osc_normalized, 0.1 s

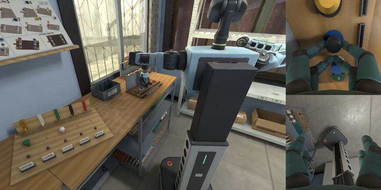R 347 -300 271, 0 0 -100, -68 -73 0, 112, tips 19 -66 131, 19 66 131, -19 66 131, -19 -66 131. L 513 387 57, 0 1 -100, -69 -73 0, 21, tips 20 19 130, 19 -18 131, -19 -4 130, -19 6 130. Base. Camera -707 369 676, 85 2 -52, 3 -100 0

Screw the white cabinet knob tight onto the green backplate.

[0.000, 0.000, 0.000, 0.000, 0.000, 0.000, -1.00, 0.000, 0.000, 0.000, 0.000, 0.000, 0.000, 0.000, 0.000, 0.000, 0.000, 0.000, 0.000, 0.000, 0.000, 0.000, 0.000, 0.000, 0.000, 0.60, 0.006, 0.014, 0.000, 0.000, -0.007, 0.000, 0.000, -0.007, 0.000, 0.000, 0.020, 0.000, 0.000, 0.000, 0.000]
